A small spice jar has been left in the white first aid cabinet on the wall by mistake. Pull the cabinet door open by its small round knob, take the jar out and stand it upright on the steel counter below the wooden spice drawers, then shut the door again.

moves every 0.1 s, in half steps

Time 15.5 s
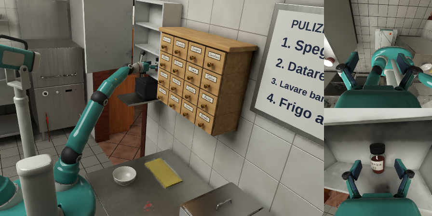C524 R496614679571501571571500429084e423643581 L260654564500600500584500554096e280633506

R533496529
R517496516
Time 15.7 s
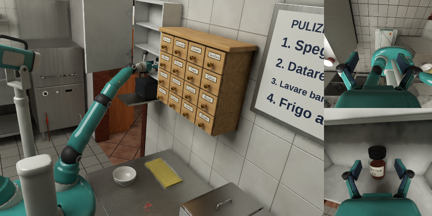C524 R500614682571501571571500429084e426650589 L260654564500600500584500554096e280633507

hold
hold
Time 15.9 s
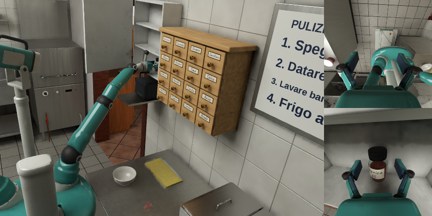C524 R500614683571501571571500429084e426652591 L260654565500600500584500554096e280633507

R501496498500500500460
R502498501500500500460
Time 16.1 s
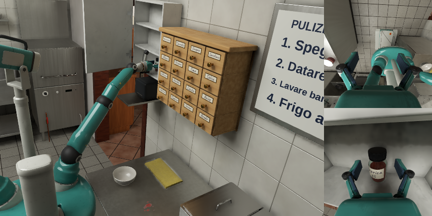C524 R500613683571501571571500429084e427652591 L260654564500600500584500554096e280633507

R502498501500502500460
R501498498500500500460
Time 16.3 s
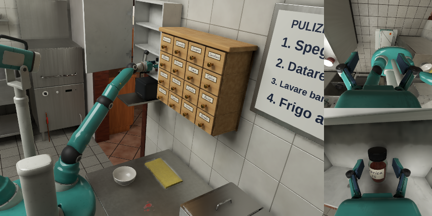C524 R500613683571501570570500429068e426652592 L260654564500600500584500554096e280633507

R500498500500500500460
R501496498500500500460
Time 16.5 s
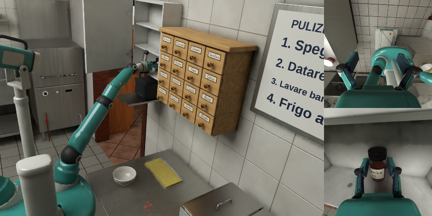C524 R500614683571501570570500429047e427652592 L260654564500600500584500554096e280633507

R500498500500500500490
R501496498500500500490
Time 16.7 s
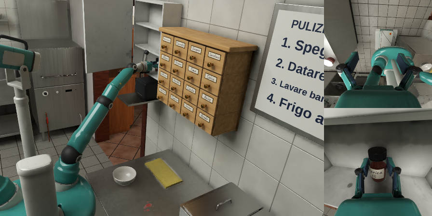C524 R500614683571501570570500429046e426652591 L260654564500600500584500554096e280633507

R501496498500500500490
hold
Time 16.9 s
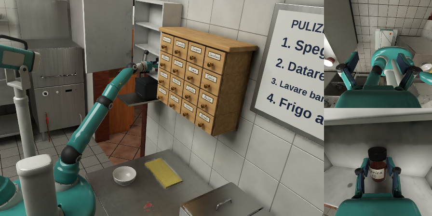C524 R500613683571501570570500429046e427652592 L260654564500600500584500554096e280633507

R500498500
hold
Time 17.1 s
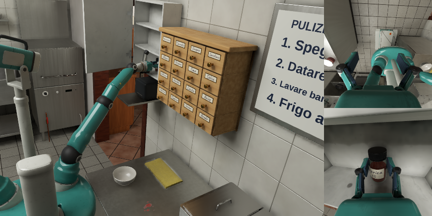C524 R500614683571501570570500429046e426652592 L260654564500600500584500554096e280633507

hold
hold
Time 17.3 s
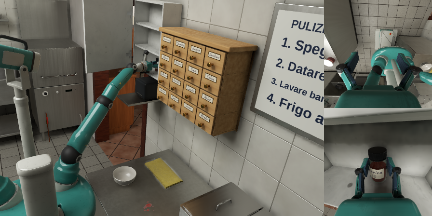C524 R500614683571501570570500429046e426652591 L260654564500600500584500554096e280633507

hold
hold
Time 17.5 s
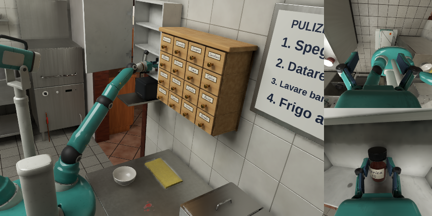C524 R500614683571501570570500429046e426652591 L260654564500600500584500554096e280633507

hold
R503496499
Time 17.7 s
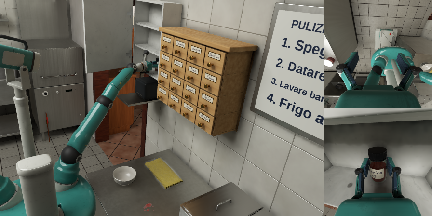C524 R500614683571501570570500429046e426652591 L260654564500600500584500554096e280633507

hold
R501496498
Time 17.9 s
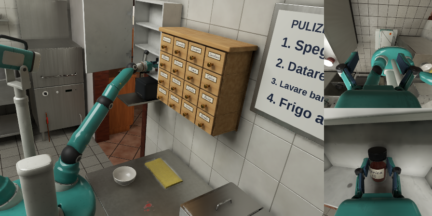C524 R500614683571501570570500429046e427653592 L260654564500600500584500554096e280633507

hold
hold
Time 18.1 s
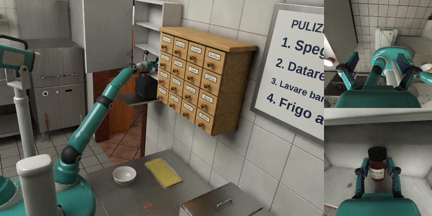C524 R500613683571501570570500429046e427652592 L260654564500600500584500554096e280633507

R496490494
R488482486
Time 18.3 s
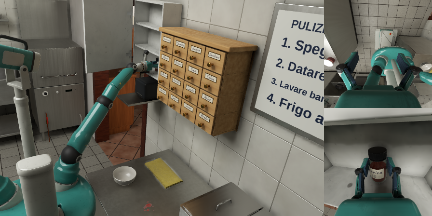C524 R500613683571501570570500429046e426652591 L260654564500600500584500554096e280633507

R476478475
R465478466500502500500
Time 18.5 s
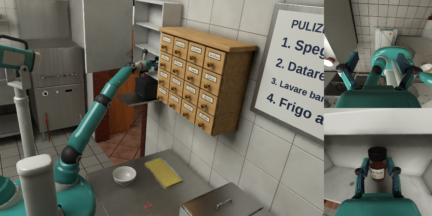C524 R498611680571501570570500429046e424647587 L260654565500600500584500554096e280633507

R447484456500504500500
R432494450500504500500
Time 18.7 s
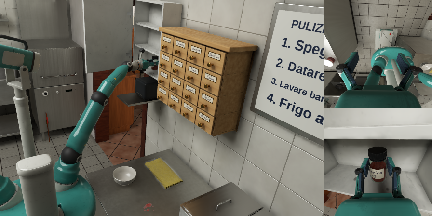C524 R494609677572501569569500428046e421640578 L260654564500600500584500554096e280633507

R421498441500506500500
R415498434499506502500
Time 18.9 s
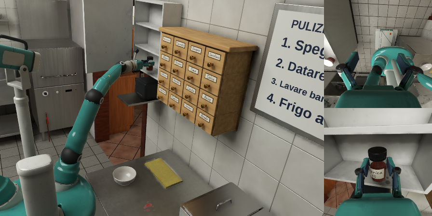C524 R483609669574500568568500426046e417634567 L260654564500600500584500554096e280633507

R414500431499506502500
R416506432499508502500
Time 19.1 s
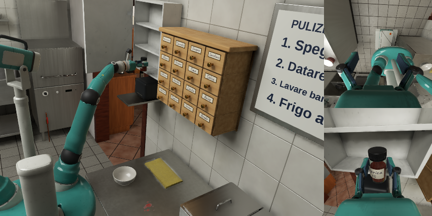C524 R473609661575500566566500425046e415631556 L260654564500600500584500554096e280633507

R420518432499510502500
R426532432499512502500
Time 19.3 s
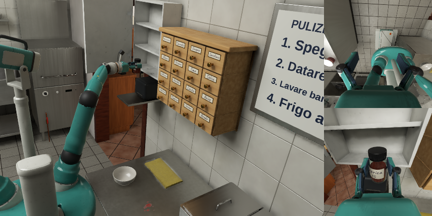C524 R464611654577500563563500423046e416631548 L260654564500600500584500554096e280633507

R434548435498514504500
R441562439498518504500
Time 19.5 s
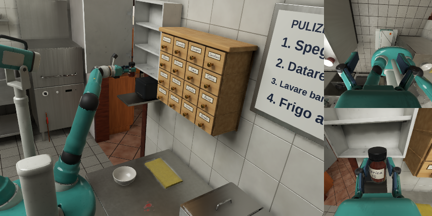C524 R456617646580501560560501420046e418631542 L260654564500600500584500554096e280633507

R452574443497520503500
R460584446497520503500
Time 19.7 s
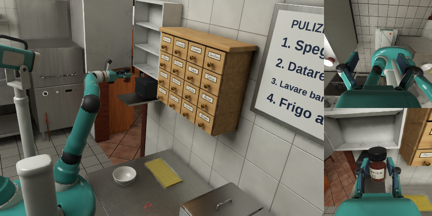C524 R450625640584502554554501416046e421632540 L260654564500600500584500554096e280633507

R469594450498522506500
R475596455498522506500
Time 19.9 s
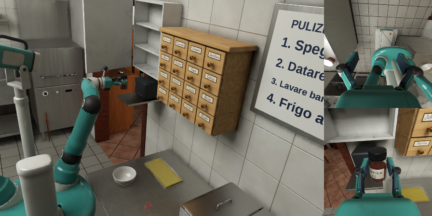C524 R447635634588503548548501412046e422633539 L260654564500600500584500554096e280633507

R477598458496522505500
R479602457496524505500
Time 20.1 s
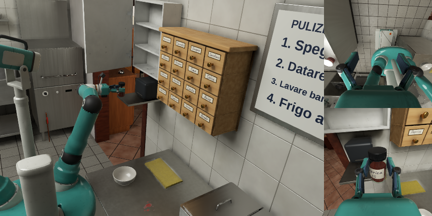C524 R444646629591504541541501409046e422633541 L260654564500600500584500554096e280633507

R480602455498526504500
R482600456498526504500
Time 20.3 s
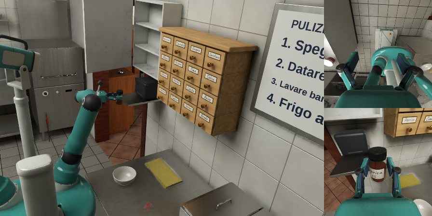C524 R442657624594505533533502406046e420632545 L260654564500600500584500554096e280633507

R483600454497526503500
R481600451497528503500
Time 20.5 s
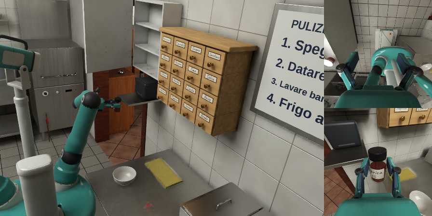C524 R440668619597506525525502403046e418631551 L260654564500600500584500554096e280633507

R481600451497528503500
R484598450497530503500
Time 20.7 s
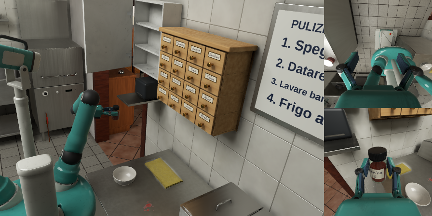C524 R438680614599506516516501401046e415632559 L260654564500600500584500554096e280633507

R486598446497532503500
R486598444497532501500
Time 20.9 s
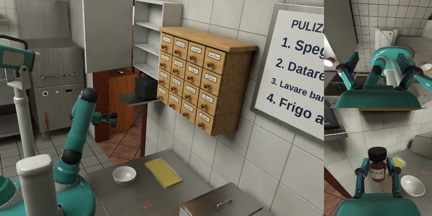C524 R436690608600507505505501400046e411633569 L260654564500600500584500554096e280633507

R485596444497534501500
R485596442497536501500
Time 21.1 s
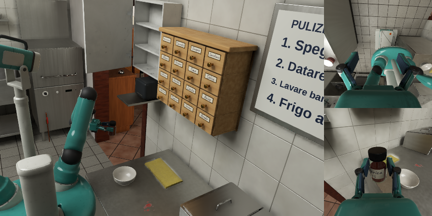C524 R434701602600507493493501400046e406637580 L260654564500600500584500554096e280633507

R488596441496536498500
R489594437496538498500
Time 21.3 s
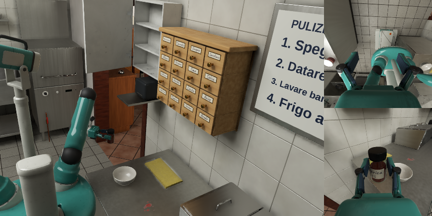C524 R433712596598505481481500402046e403643592 L260654564500600500584500554096e280633507

R490592435498540499500
R492590436499540497500
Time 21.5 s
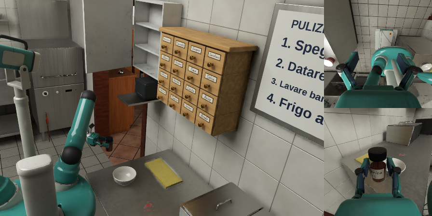C524 R432720591595505471471500404046e401652602 L260654564500600500584500554096e280633507

R494586437497540497500
R494578441497538497500
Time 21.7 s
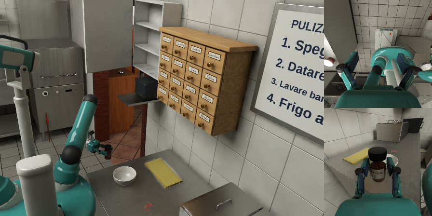C524 R432732582588502453453500412046e402662611 L260654564500600500584500554096e280633507

R494560452499530497500
R495542465501520498500
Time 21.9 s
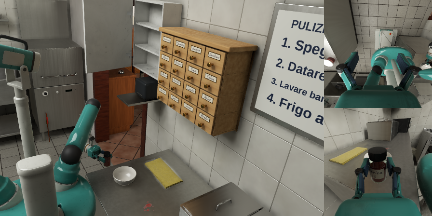C524 R431739577582500443443500418046e404670615 L260654565500600500584500554096e280633507

R497520481502510501500
hold
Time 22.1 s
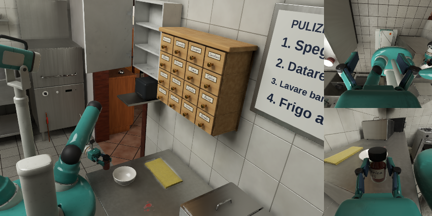C524 R431742574580500440440500420046e405673617 L260654564500600500584500554096e280633507

R500498500
hold
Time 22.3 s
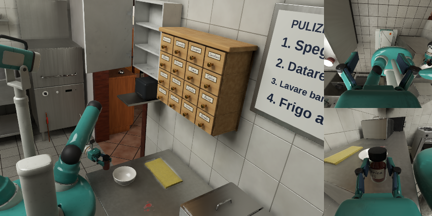C524 R430742574580501440440500420046e405673617 L260654564500600500584500554096e280633507

hold
hold
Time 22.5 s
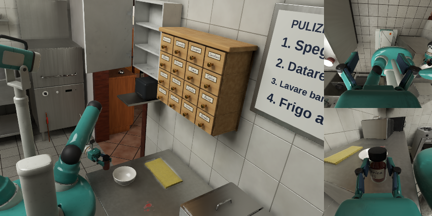C524 R430743574580501440440500420046e405673617 L260654564500600500584500554096e280633507

R501516498
R501534498
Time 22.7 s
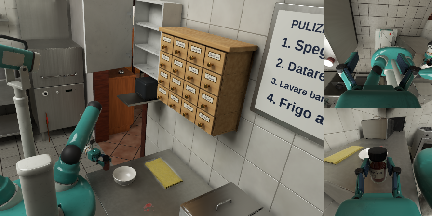C524 R430744574580501440440500420046e405675618 L260654564500600500584500554096e280633507

R502534501
R502526501
